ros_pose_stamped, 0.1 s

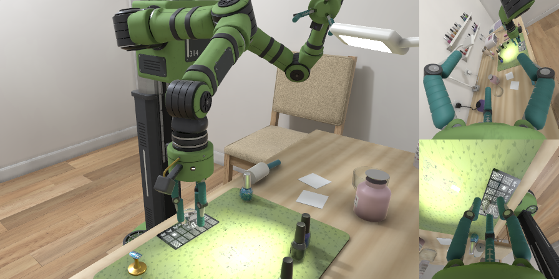R 459 -399 47, 2 0 -100, -66 -76 -1, 35. L 443 91 393, 27 -95 -16, -95 -24 -20, 102. Camera 855 -799 433, -61 69 -38, 75 66 -1
right_pose: {position: {x: 0.4591, y: -0.3990, z: 0.0469}, orientation: {x: -0.937, y: 0.350, z: -0.011, w: 0.002}}
right_gripper: {position: 0.0345}
left_pose: {position: {x: 0.4429, y: 0.0905, z: 0.3927}, orientation: {x: 0.557, y: -0.519, z: 0.554, w: 0.337}}
left_gripper: {position: 0.1020}

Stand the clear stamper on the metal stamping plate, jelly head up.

right_pose: {position: {x: 0.4564, y: -0.3991, z: 0.0403}, orientation: {x: -0.935, y: 0.349, z: 0.055, w: -0.010}}
right_gripper: {position: 0.0287}
left_pose: {position: {x: 0.4428, y: 0.0905, z: 0.3927}, orientation: {x: 0.557, y: -0.519, z: 0.554, w: 0.337}}
